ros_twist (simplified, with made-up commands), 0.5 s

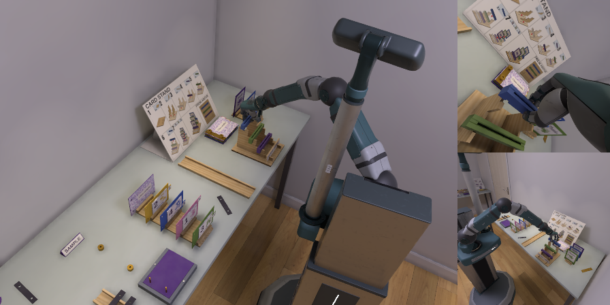R 458 572 160, 27 -2 -96, 28 96 6, 14, tips 15 29 124, 21 56 126, 4 60 125. Base. Camera -913 209 1279, 69 22 -69, 37 -93 7

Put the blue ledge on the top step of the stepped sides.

twist: {linear: {x: 0.000, y: 0.000, z: -0.021}, angular: {x: 0.00, y: 0.01, z: -0.01}}
gripper: {position: 0.000}
thumb: {thumb_x: 0.000, thumb_y: 0.000, thumb_z: 0.000}
index: {index_x: 0.000, index_y: 0.000, index_z: 0.000}
middle: {middle_x: 0.000, middle_y: 0.000, middle_z: 0.000}
cmd_vel: {linear: {x: 0.000, y: 0.000}, angular: {z: 0.000}}
